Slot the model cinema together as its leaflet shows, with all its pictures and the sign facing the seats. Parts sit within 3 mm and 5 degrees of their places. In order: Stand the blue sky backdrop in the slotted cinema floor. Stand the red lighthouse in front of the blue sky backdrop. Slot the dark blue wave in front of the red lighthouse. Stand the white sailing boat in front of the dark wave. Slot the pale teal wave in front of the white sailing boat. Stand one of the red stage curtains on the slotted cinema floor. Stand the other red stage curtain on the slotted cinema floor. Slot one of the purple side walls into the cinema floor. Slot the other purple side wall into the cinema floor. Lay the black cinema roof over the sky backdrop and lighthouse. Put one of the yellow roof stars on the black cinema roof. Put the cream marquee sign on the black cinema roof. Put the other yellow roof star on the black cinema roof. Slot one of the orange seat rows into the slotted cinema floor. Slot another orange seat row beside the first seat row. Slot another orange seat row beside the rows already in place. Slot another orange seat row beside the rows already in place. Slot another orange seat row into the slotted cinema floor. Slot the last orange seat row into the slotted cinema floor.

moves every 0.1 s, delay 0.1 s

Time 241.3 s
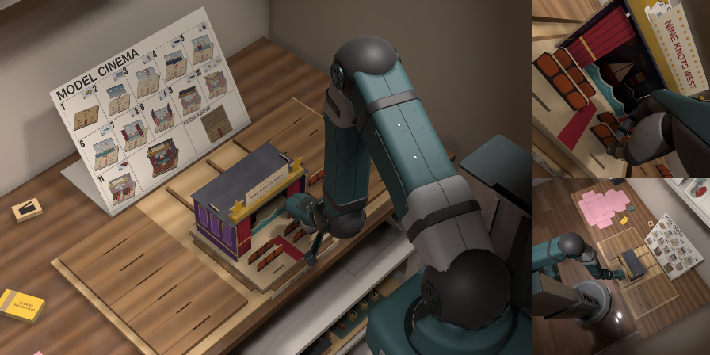C547 R517834523514594530433487573000t515537624i516558625m507545563e534699485

Rm500498504
R500499500m500497505
R500493500m500500507
R501487499
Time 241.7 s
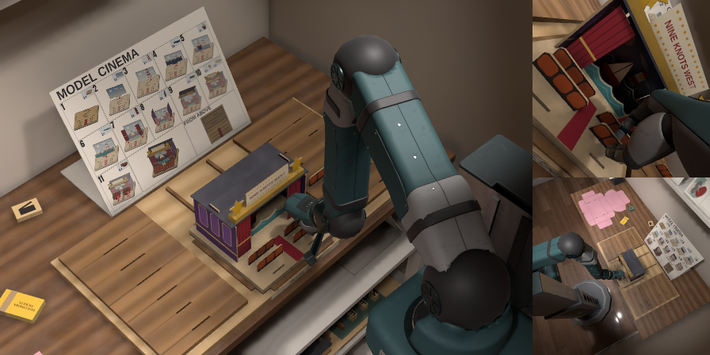C547 R517833523514594530433487573001t515535624i516560625m507542569e534698484

R502484498499501500500
R502485498498501500500t500497500i500502500m499500502
R501489500496501499500m499500502
R500494501494502499500t500498500
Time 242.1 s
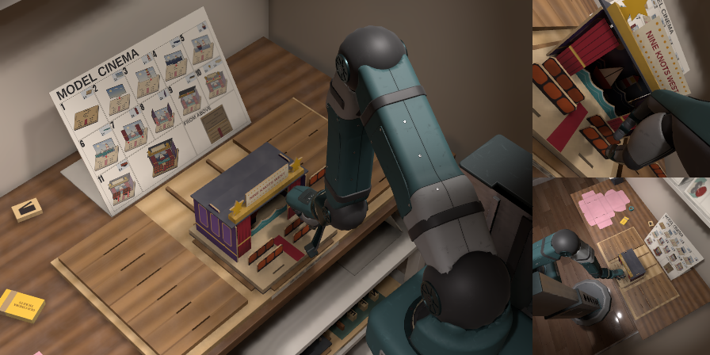C547 R518827523515595527434489574004t515533624i516561625m506543573e535691482

R500498501495502499500m500500501
hold
hold
R500499500500500500500
B499500500
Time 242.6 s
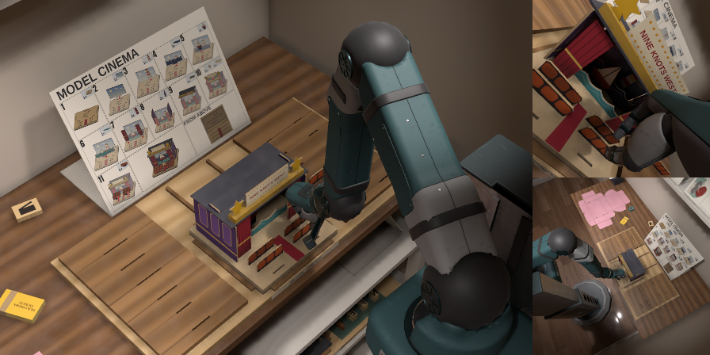C547 R518827523516596522435493575005t515532624i516561625m506543574e536690481

B492500500
B478500500
B462500500
B449500500
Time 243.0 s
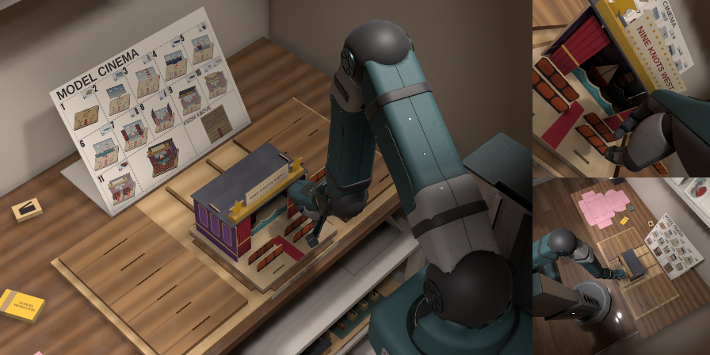C547 R520826525516596523435493575005t515532624i516561625m506543574e539690483

B442500500
B441500500
B446500500
B455500500
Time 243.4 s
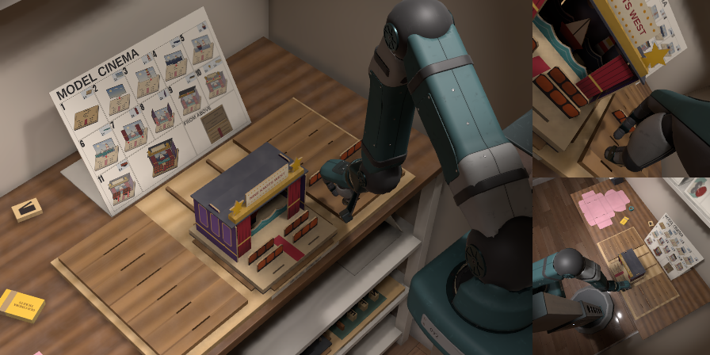C547 R540827542516596522435493575005t515532624i516561625m506543574e560690502

B469500500
B485500500
hold
hold
